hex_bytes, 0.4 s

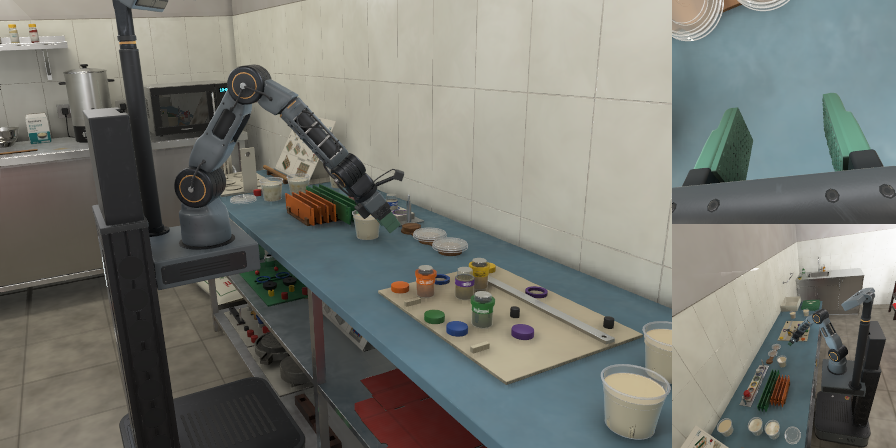R 124 475 1526, 56 82 14, 24 0 -97, 60. Base. Camera 1390, -1 30 95, 100 4 0

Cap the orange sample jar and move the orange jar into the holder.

70CC9B8007088899395D0800800800
